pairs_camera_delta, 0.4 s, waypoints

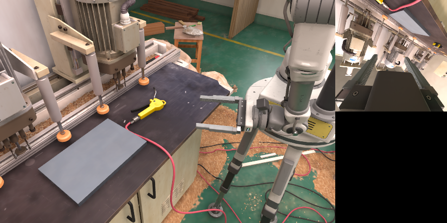R 99 1 729, -97 -9 22, -18 87 -46, 80. Camera 689, 0 -75 -66

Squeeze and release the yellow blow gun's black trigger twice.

position x=-41 y=-14 z=+48 rotation rx=-20.3 ry=+13.0 rz=+6.4
